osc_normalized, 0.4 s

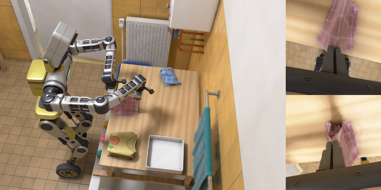R 545 -25 972, -6 14 -99, -9 -99 -13, 2. L 407 -10 972, 23 11 -97, -9 -99 -13, 2. Base. Camera 545 -1208 2484, 2 62 -78, 100 2 4

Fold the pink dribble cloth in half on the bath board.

[-0.011, -0.034, 0.229, 0.084, -0.009, -0.137, 1.00, 0.002, 0.015, 0.228, 0.076, -0.019, -0.130, 0.99, 0.000, 0.000, 0.000]
